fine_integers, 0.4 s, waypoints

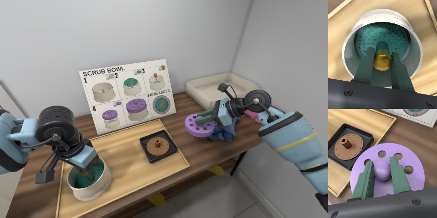R 625 -182 929, 36 70 -62, 89 -45 1, 24. L 462 222 871, 1 0 -100, 43 90 0, 25. Base. Camera 208 -7 1303, 80 -6 -60, -7 -100 0
62455,-18191,92930,-21150,-12998,-10301,2420,46195,22205,87065,6918,30563,5,2525,0,0,0

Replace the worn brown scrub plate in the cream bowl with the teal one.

62587,-18133,92992,-21082,-12914,-10340,24,46195,22205,86465,12281,28955,58,0,-24,9,0
